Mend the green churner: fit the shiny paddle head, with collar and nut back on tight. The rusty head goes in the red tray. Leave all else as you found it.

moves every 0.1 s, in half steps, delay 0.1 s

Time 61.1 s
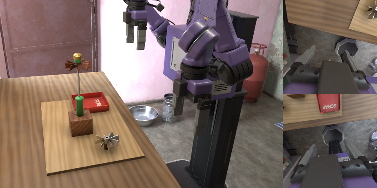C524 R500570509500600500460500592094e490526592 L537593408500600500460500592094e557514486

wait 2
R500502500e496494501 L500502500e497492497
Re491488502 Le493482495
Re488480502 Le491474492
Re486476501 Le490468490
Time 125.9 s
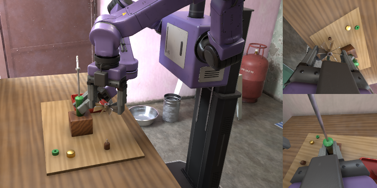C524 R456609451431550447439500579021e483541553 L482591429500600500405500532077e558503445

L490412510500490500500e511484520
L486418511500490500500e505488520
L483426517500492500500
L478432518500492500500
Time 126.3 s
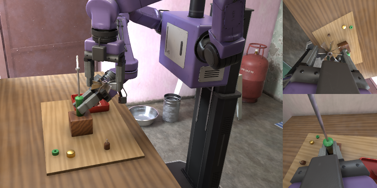C524 R456609451431550447439500579021e483541553 L480576431500600500403500526077e559501449

L474438522500492500500
L473446523501492499500
L468456528501494499500
L467462529500494500500
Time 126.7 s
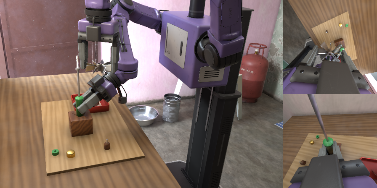C524 R456609451431550447439500579021e483541553 L476567435500600500402500522077e557499453

L462470533500494500500
L461476535500494500500
L464486532500494500500
L468492528
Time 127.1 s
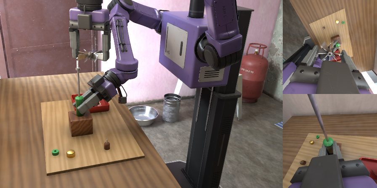C524 R456609451431550447439500579021e483541553 L468561441501600500402501518077e550500458

L475496521500496500500
L484498512
hold
hold
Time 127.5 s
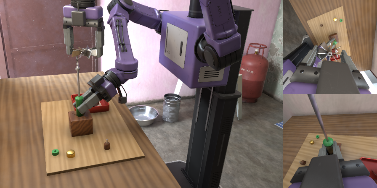C524 R456609451432550447439500579021e483541553 L465561444501600500401501516077e547500460

L500500500
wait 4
L494500508
L485502519
L474502533e480506508
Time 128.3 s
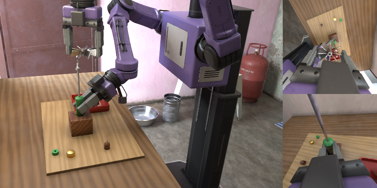C524 R456609451431550447439500579021e483541553 L464561445501600500401501516077e546501461

L467502540499500501500
L468504539
L474506531
L484508518
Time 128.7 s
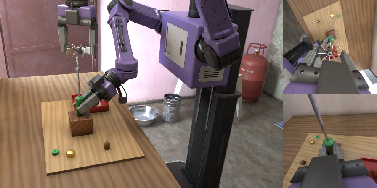C524 R456609451432550447439500579021e483541553 L459561451500600500401500516077e542502463

L491508508
hold
hold
hold
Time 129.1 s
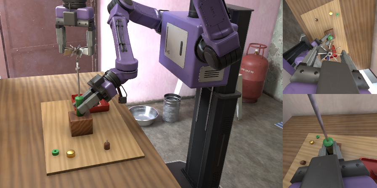C524 R456609451432550447439500579021e483541553 L457563453500600500401500516077e540502464

hold
L500504500
L500508500
L500512500
L500512500
L501514501
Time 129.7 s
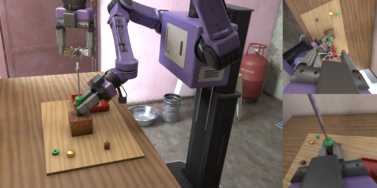C524 R456609451431550447439500579021e483541553 L457564453500600500401500516077e540502464

L501514501
L500512500
L500510500
L500512500
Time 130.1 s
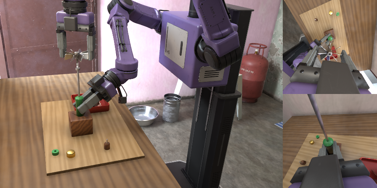C524 R456609451431550447439500579021e483541553 L457567453500600500401500516077e540502463

L500512500
L499512501
L500512500
L500514500
